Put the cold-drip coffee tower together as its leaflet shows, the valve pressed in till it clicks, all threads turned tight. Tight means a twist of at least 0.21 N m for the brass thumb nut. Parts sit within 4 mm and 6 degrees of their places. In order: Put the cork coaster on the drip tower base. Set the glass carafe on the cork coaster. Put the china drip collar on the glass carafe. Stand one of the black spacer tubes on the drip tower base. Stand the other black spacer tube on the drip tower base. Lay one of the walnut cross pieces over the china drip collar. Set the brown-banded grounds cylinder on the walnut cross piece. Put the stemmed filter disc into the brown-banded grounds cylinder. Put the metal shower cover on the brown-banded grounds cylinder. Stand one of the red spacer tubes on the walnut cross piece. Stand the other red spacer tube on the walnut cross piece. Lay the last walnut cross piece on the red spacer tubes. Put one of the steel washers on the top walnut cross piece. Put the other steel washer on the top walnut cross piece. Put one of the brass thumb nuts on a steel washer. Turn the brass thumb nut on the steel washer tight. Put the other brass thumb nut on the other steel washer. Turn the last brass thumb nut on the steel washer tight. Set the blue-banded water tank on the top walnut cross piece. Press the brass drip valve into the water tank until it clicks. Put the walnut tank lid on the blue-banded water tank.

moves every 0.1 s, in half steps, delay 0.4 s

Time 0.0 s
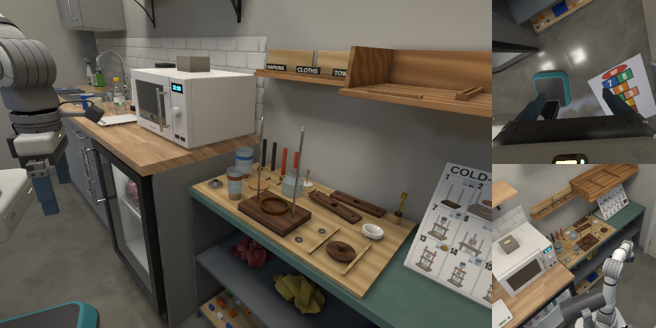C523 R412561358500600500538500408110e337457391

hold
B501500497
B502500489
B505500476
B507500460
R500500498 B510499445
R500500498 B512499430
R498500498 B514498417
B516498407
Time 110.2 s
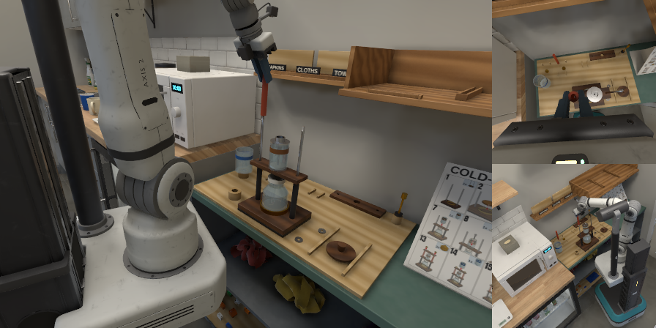C523 R514515451538587532564501423016e451454349

hold
R500518500
R498540500
R498568500
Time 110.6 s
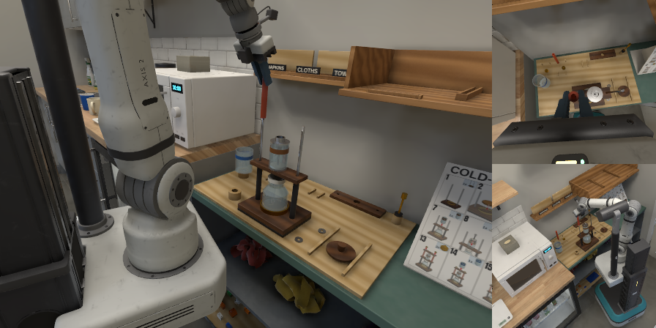C523 R514516451538587532564500423016e451454349

R500586500
R500600500
R500602500
R498592500
R498578500500498500500
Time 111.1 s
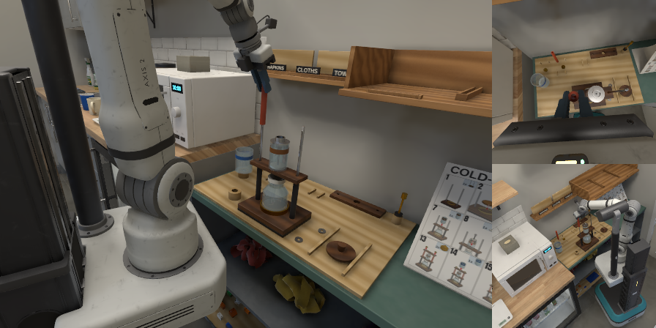C523 R514523451538587532564500423016e451454350

R498558500
R500540500
R500520500
hold
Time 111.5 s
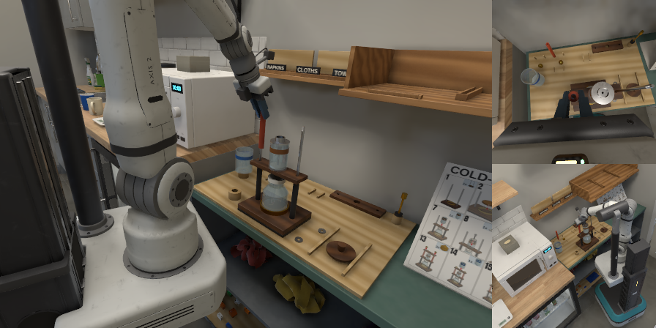C523 R514545451538587532564500423016e455453358

hold
hold
R500500500498500500513
hold
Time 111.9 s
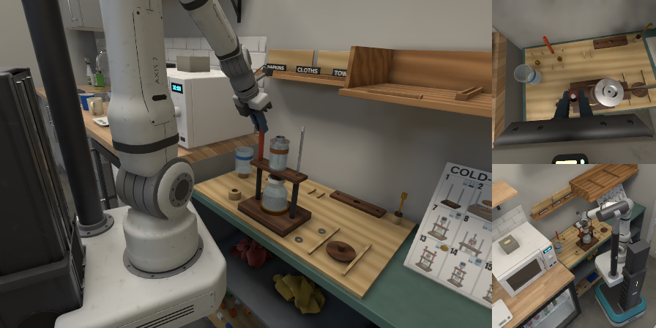C523 R514552451537587532565500424016e456453360

R500500500500500500500
hold
hold
hold
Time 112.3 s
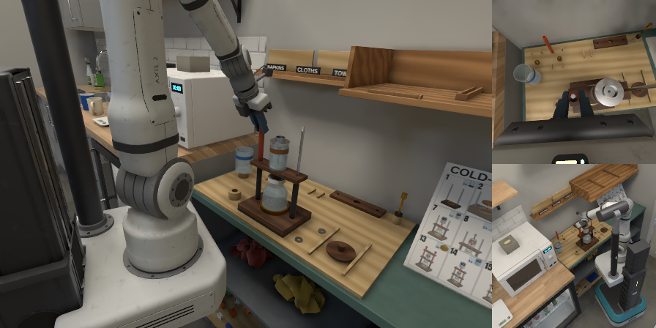C523 R514552451538587532565500424023e456453360

R487476492
R471458490
R452460512
R448484546500500500503
R471514577
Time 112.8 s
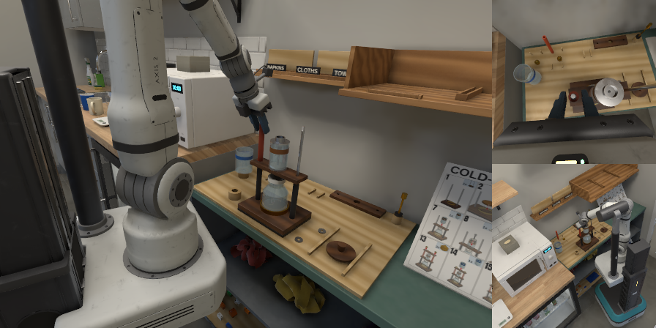C523 R514552451537587532565500424029e456453360

R497534588498502502504
R523546593
R537550593500502502500
R548548588502502500500
